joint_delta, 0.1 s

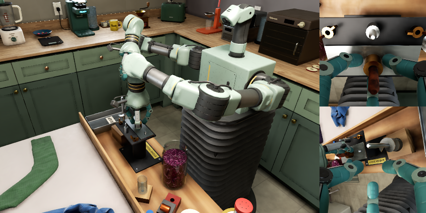R joints 93 63 -54 122 -107 98 -6, 450 -212 280, 41 49 -76, -62 -47 -63, 32, tips 0 -24 147, 21 12 146, -20 12 147. L joints 103 8 -86 81 -119 120 -27, 504 -22 175, 0 0 -100, 50 -87 0, 32, tips 0 24 147, 21 -12 147, -20 -12 147. Torso joints 280. Base. Camera 841 647 725, -46 -71 -54, -84 54 1

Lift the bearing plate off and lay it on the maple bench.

R501500500499500501500499i500500500m500500500 L500500500500500500500491t500495500i496502500m505503500 B500500500
